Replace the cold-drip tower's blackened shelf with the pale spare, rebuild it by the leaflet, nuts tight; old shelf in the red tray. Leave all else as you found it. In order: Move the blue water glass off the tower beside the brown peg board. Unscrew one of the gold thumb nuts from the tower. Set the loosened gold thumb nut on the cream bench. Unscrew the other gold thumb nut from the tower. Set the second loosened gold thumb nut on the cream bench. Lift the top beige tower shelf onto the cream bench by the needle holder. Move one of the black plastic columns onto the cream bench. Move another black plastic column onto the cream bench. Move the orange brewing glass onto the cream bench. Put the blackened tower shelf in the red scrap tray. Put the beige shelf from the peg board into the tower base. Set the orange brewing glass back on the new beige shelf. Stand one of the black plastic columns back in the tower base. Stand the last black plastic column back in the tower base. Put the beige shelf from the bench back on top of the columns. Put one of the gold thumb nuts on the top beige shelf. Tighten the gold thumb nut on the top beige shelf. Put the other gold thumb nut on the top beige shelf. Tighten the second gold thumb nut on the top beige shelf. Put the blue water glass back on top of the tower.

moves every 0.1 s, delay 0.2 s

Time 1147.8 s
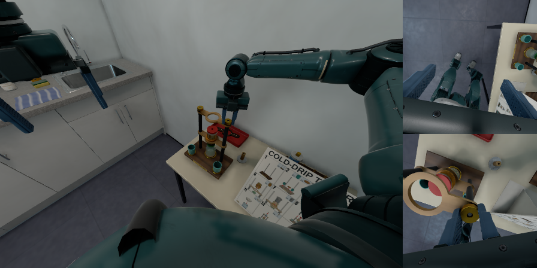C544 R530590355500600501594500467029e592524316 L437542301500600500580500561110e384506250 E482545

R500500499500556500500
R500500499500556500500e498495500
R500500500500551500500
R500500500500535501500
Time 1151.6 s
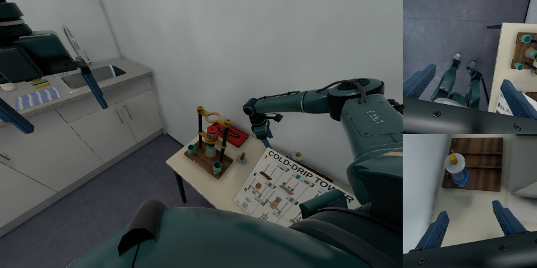C544 R593629356558575469455498411074e589548319 L437542301500600501580500561110e384506250 E482545

R526520500497503492500
R514511500498502495500
R504503501
hold
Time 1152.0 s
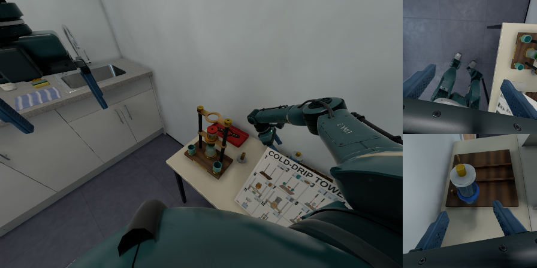C544 R607638356566564460449499414074e582558319 L437542301500600500580500561110e384506250 E482545

hold
R510508494
R520516488
R525519485
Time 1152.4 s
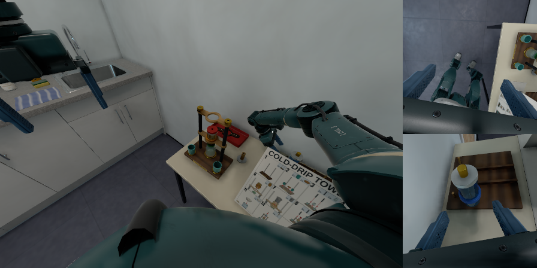C544 R607639356566564460449500414074e583559319 L437542301500600500580500561110e384506250 E482545

R525519486
R525515486
R524511486
R519506488
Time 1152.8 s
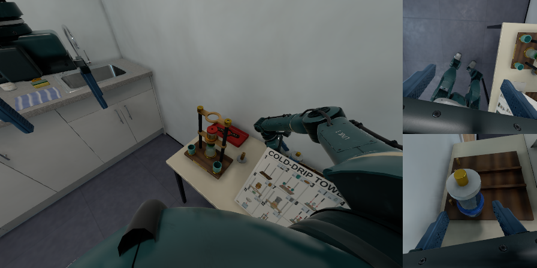C544 R618647350566564460448500414074e588562316 L437542301500600500580500561110e384506250 E482545

R512502493
R506500497
hold
hold
